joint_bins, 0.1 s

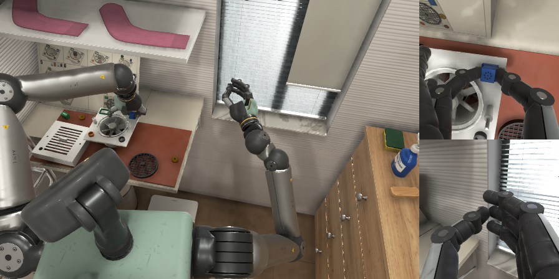R joints 19 37 9 129 -37 -32 149, 636 -261 229, 95 30 10, 30 -95 7, 0, tips 0 -8 144, 23 2 146, 0 7 147, -23 2 146. L joints 134 13 -126 93 -64 21 -111, 624 102 97, 34 9 -94, -11 -99 -13, 11, tips 0 14 144, 23 -78 145, 0 -14 146, -23 -78 145. Torso joints 565. Base. Camera -184 -181 944, 63 -1 -77, 2 -100 2

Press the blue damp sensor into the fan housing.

128 128 128 128 128 128 128 0 128 128 128 128 128 128 128 128 128 128 128 128 128 128 128 128 128 128 128 1 128 128 128 128 128 128 128 128 128 128 128 128 128 128 128 128
